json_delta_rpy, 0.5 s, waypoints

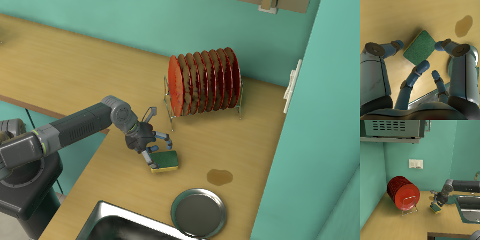R 194 -447 80, 21 -36 -91, -86 -51 0, 94, tips 0 -55 147, 51 0 146, 0 55 147, 14 0 123. Camera -523 -823 1178, 61 24 -76, 37 -93 0

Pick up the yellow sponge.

{"arm": {"position": {"x": 16.5, "y": -22.9, "z": -55.3}, "rotation": {"roll": -0.1, "pitch": 0.0, "yaw": 0.0}, "grip": 0.62, "thumb": {"thumb_x": 0.0, "thumb_y": -0.1, "thumb_z": 0.4}, "index": {"index_x": -0.2, "index_y": 0.0, "index_z": 0.0}, "middle": {"middle_x": 0.0, "middle_y": -0.8, "middle_z": -0.2}, "ring": {"ring_x": 0.2, "ring_y": 0.0, "ring_z": -0.8}}}
